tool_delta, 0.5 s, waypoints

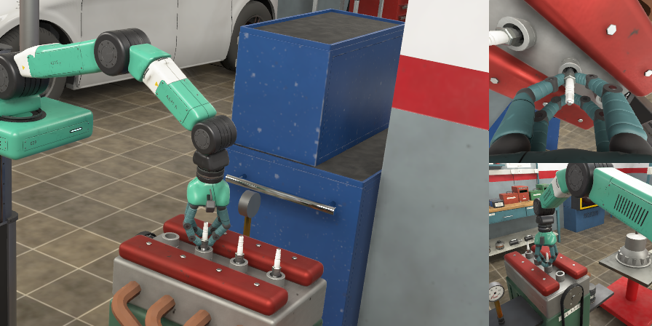R -20 778 1662, -2 99 12, -99 0 -12, 9, tips 18 -13 146, 18 12 146, -18 5 145, -18 -5 145. Camera 1754, 3 34 94, 100 -9 0

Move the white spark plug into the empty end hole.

R505511498489500410491t501533479i500454465m500458464r500542464
